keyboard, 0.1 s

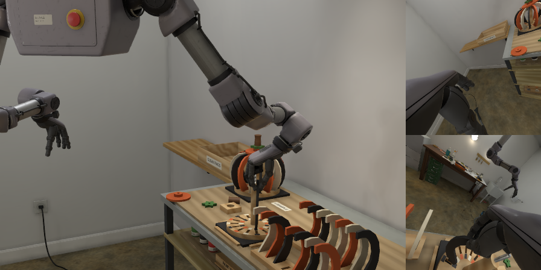R 171 500 1527, -10 100 -1, -100 -10 0, 1, tips 15 38 124, 21 56 125, 5 54 125, -12 43 55, -28 40 51. L -526 438 1773, 0 100 0, -29 0 -96, 96, tips 15 12 123, 26 -105 124, 5 -106 125, -16 -106 122, -40 -102 103. Base. Camera 697, 0 21 98, 100 0 0

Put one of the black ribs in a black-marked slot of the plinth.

R> f2 x1
